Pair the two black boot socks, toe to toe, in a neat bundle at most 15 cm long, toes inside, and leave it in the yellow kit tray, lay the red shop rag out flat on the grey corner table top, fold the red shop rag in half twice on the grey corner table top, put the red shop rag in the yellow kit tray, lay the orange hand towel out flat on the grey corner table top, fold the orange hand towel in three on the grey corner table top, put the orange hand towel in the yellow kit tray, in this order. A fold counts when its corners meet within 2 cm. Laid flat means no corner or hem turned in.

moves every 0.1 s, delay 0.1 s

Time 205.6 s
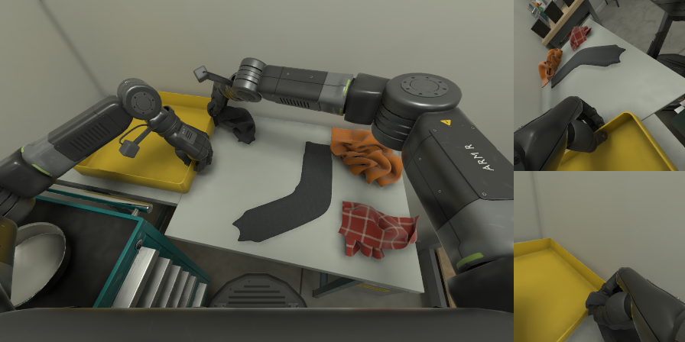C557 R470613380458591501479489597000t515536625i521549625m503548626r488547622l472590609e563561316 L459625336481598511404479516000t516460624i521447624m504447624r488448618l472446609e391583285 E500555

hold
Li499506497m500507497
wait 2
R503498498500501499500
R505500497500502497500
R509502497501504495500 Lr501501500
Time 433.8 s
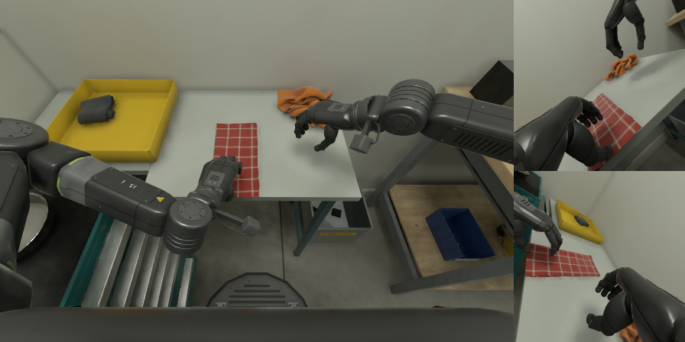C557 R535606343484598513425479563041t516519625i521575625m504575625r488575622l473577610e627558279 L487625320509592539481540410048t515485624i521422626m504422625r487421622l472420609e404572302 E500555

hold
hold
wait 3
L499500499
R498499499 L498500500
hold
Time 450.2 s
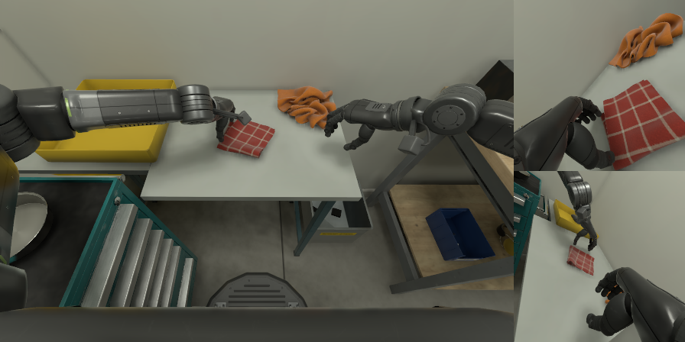C557 R554605342481597515426476562041t516519625i521575625m504575625r488575622l473577610e634556265 L478623370494599510478508403067t515494624i521413625m504412625r488412622l473410609e405557305 E500555

L498500510493489506500
L498499507495492505500e518494508
L498499503e511495505
hold
L499499499500500500500
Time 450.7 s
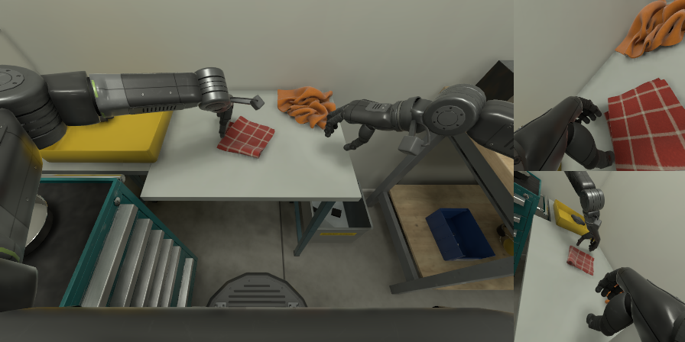C557 R553605342481597515426476562041t516519625i521575625m504575625r488575622l473577610e634556265 L477623373486599499491498400067t515494624i521413625m504412625r488412622l473410609e415555309 E500555

hold
hold
L499504499
L499510499
L499515499
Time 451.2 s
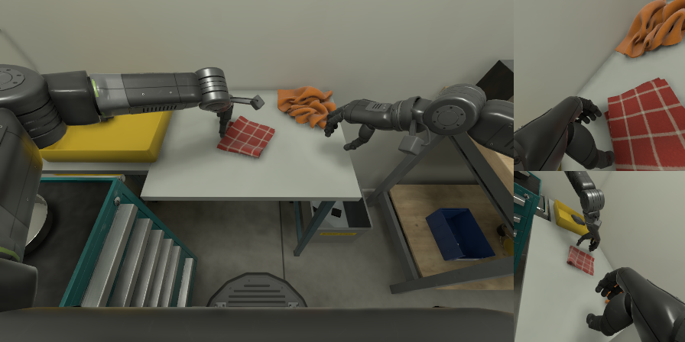C557 R553605342481597515426476562041t516519625i521575625m504575625r488575622l473577610e634556265 L477624373486599499491498400067t515494624i521413625m504412625r488412622l473410609e415555310 E500555

L499516499
L499513499
L499509499
hold
hold
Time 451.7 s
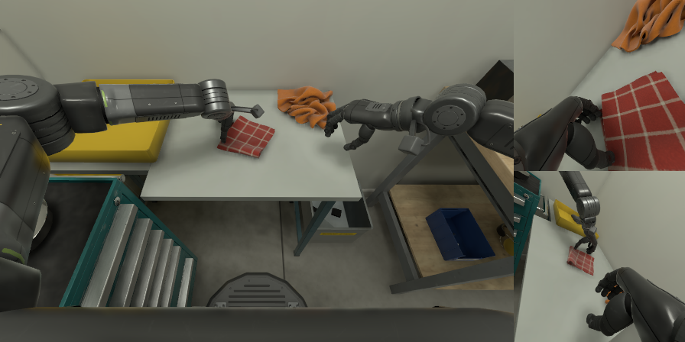C557 R553605342481597515426476562041t516519625i521575625m504575625r488575622l473577610e634556265 L477630374486599499491498400066t515494624i521413625m504412625r488412622l473410609e416558310 E500555

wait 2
L498502497t500505500i501493500m500495500r500495500l500495498
L498502496t500510500i501487500m500489500r500489500l500492497
L498502495499501500500t500514499i501480498m500485500r500488499l500492497
L498501495t501514498i501482497r500490499l500493497
L498501495t501510498i500489497r500494500l499494497
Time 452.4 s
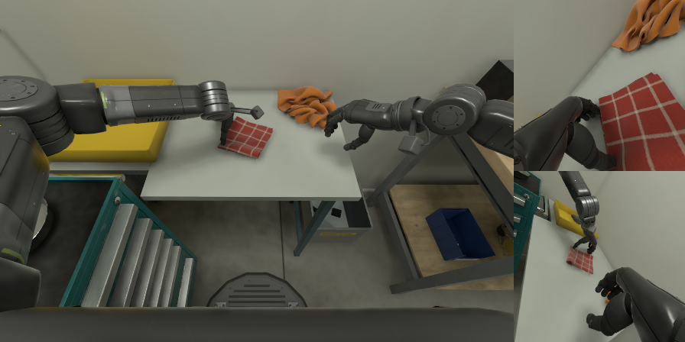C557 R553605342481597515426476562041t516519625i521575625m504575625r488575622l473577610e634556265 L477630373486599500491498400091t514505624i521398625m504400625r487401622l473403606e415559310 E500555

L498501495500501500500t501508498i500498499
L498500495i500503501
L498499495t500502499i500505502
L498499495500501500500i500506502
L498500496t500499499i500508502
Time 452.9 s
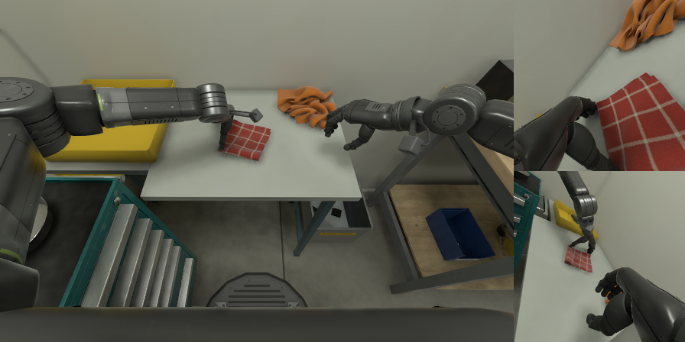C557 R553605342481597515426476562041t516519625i521575625m504575625r488575622l473577610e634556265 L477630371486599500489498401096t515513622i521394623m504397625r487396622l472399604e414559309 E500555

L498500496500501500500t500497501i500508502
L498500496t500497502i500508502
Li500508502
Li500508502
Li500507502
